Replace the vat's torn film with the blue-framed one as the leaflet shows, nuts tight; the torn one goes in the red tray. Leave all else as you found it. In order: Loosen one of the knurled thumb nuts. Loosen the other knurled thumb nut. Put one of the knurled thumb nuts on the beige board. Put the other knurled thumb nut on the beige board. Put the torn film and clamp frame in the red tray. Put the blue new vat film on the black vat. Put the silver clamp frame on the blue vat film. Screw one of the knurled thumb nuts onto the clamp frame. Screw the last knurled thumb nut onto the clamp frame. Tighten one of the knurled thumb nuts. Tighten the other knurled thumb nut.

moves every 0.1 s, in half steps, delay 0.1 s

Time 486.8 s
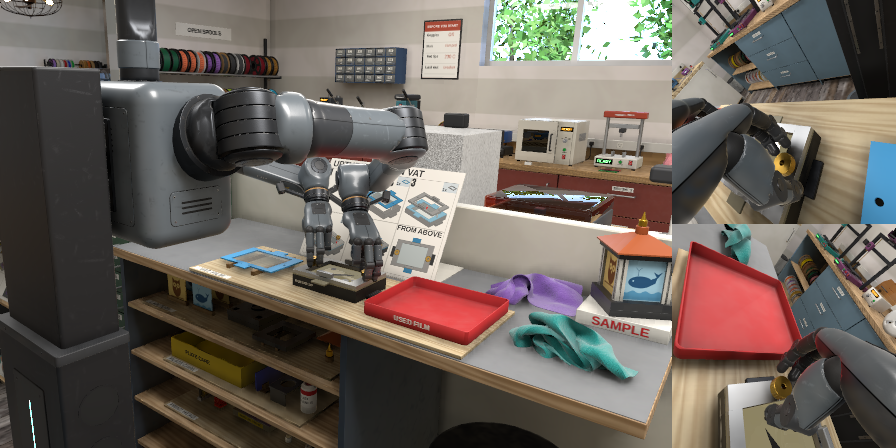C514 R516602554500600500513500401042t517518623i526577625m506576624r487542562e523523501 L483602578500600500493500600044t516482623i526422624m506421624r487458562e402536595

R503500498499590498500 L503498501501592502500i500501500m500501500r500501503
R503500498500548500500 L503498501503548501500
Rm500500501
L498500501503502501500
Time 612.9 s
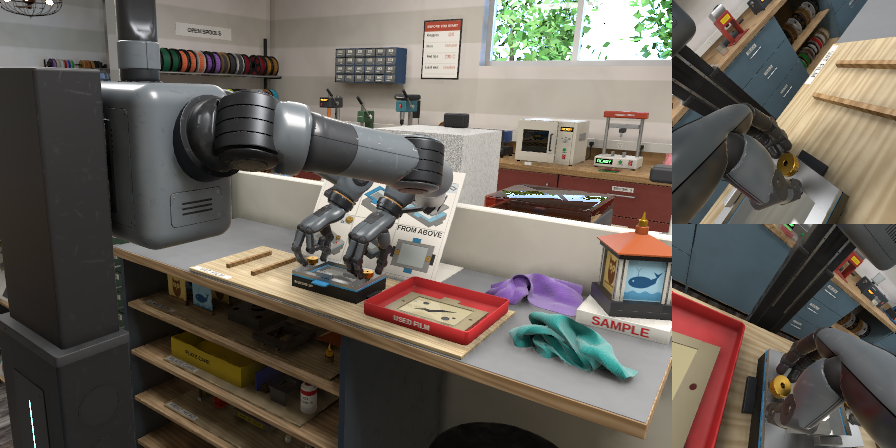C514 R517602553499600501428500431037t517520623i526574625m506573624r487540566e526531493 L483602576500600500577500564038t517480623i526426625m506426625r487460566e426521584

R497500499501390497500e479464549 L497500502499392498500
R497498499501390497500 L497500499500392500500e416484550
R499498498501392497500 L497500499501392497500
R498500497499392498500 L497498499501392497500
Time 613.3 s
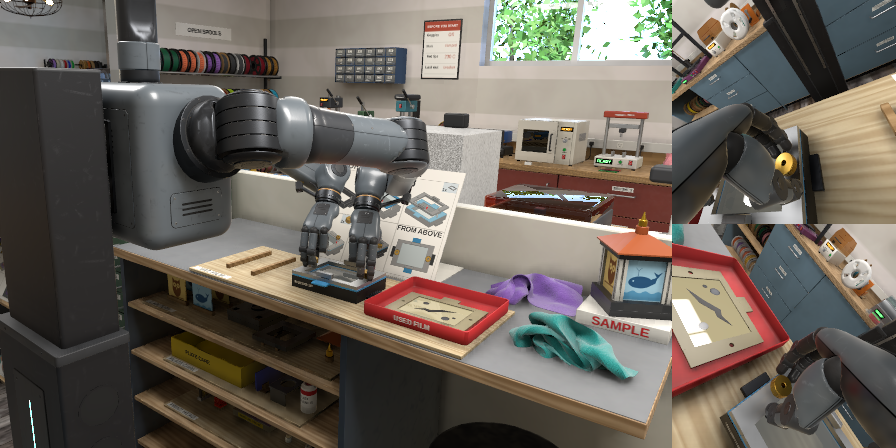C514 R516602554500600500502500400037t517520623i526574625m506573624r487540566e523524500 L483602576499600500505500600038t517481623i526426625m506426625r487460566e408518595

R498498497500390500500 L496498498501392497500
R499498498500390500500 L498498497501392497500
R501500497502392499500 L498498497501390497500
R501500497500392500500 L500498496502392499500
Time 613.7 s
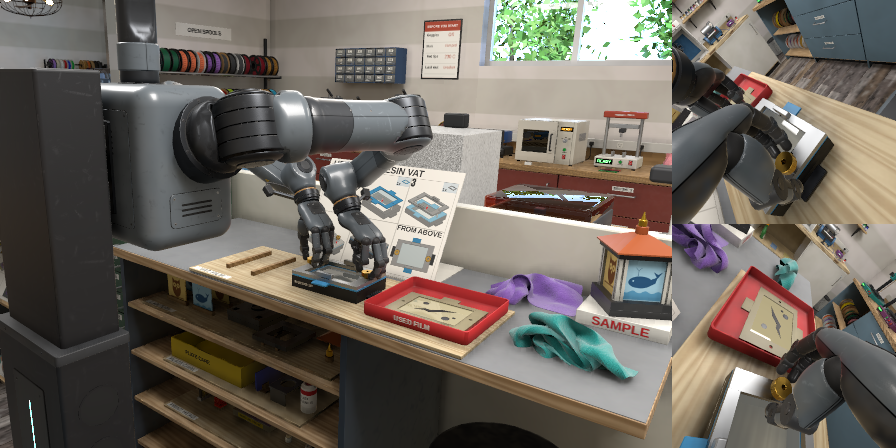C514 R516601554500600500569500427037t517520623i526574625m506573624r487540566e524516499 L483602577499600500437499578038t517481623i526426625m506426625r487460566e394514600

R500498496500416500500 L500496496501418497500
R500498496501462502500 L500496496502462496500
R500500500
L498500501500500500500
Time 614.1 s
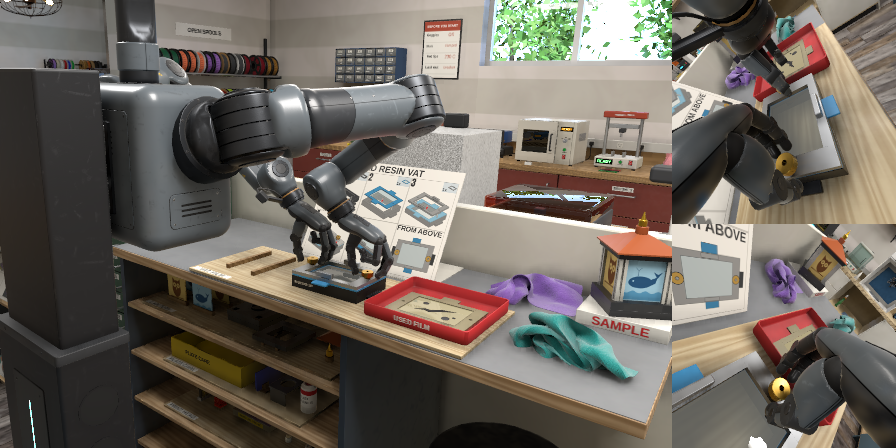C514 R516601553500600500598499478037t517520623i526574625m506573624r487540566e527509493 L483602576500600500404500530038t517481623i526426625m506426625r487460566e392501598

hold
hold
hold
L501500497
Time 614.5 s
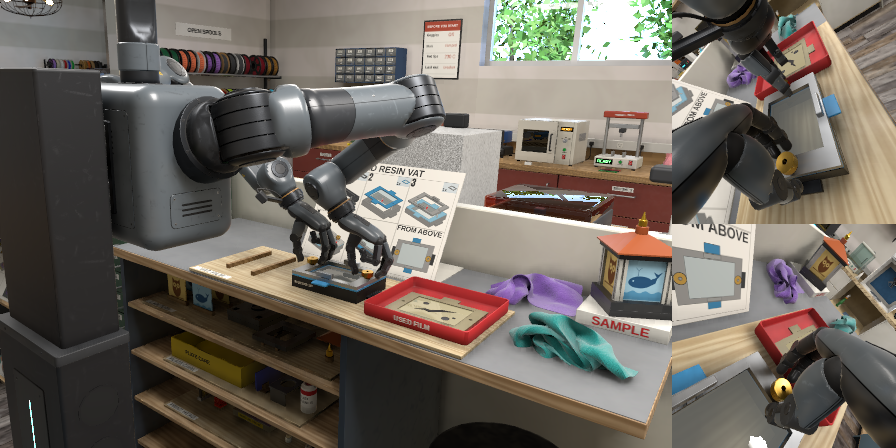C514 R516601554500600500597500478037t517520623i526574625m506573624r487540566e527509493 L482602576500600499404500529038t517481623i526426625m506426625r487460566e392501598

hold
L500500500
hold
hold
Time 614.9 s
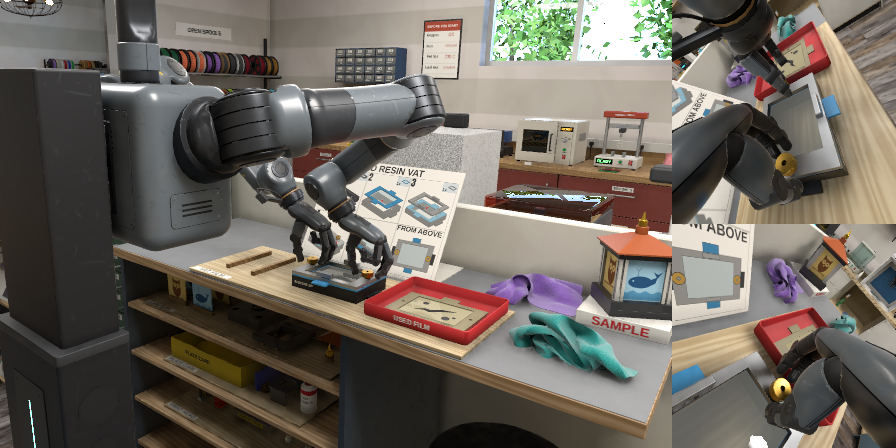C514 R516601553500600500597500477037t517520623i526574625m506573624r487540566e527509493 L483602576499600500404500529038t517481623i526426625m506426625r487460566e392501598

R499500498t500502500i500498500m500498500 L500500500502500499500t500497500i500503500m500503500
R501502497500502500500t500507500i499492500m500493500 L500500500502502499500t500492500i499509500m500509500
R499502498500506500500t500511500i499488500m500489500 L500500500502506499500t500488500i499512500m500512500
R499500498500510500500t499510500i499490500m500490500 L501500502500510500500t500499500i500501500m500501500
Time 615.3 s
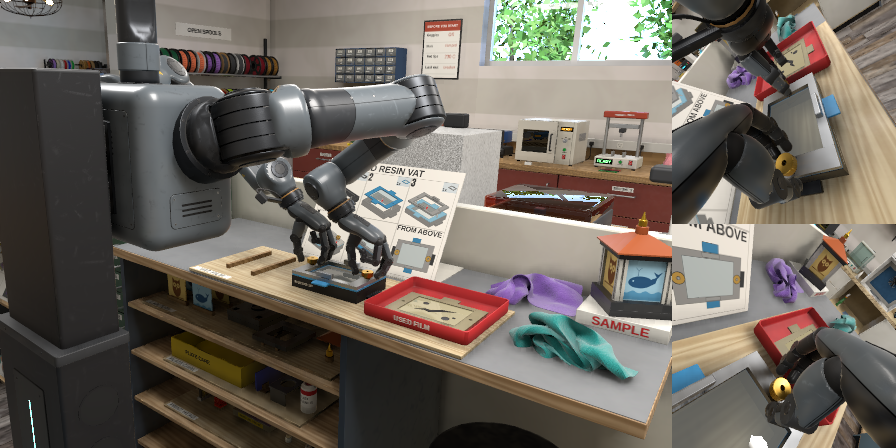C514 R516601553500600500597500477033t517522623i526571625m506571624r487540566e527509493 L483602576500600500405500530031t517478623i526430625m506429625r487460566e392501598

R500500500500520500500t500502500i500499500m500499500 L500500500500520500500t500497499i500502499m500501499r500500499
R498500501499536498500t500504499i500499499m500500499r500501498 L500502500500536500500t500493498i500504498m500502498r500500497
R498500501499566498500t501509497i500497498m500499498r500500497 L501500502500566500500t501488497i499507498m500506498
R499500503500592500500t501508498 L501500502498594501500t501489497i499507498m500506498r500500497
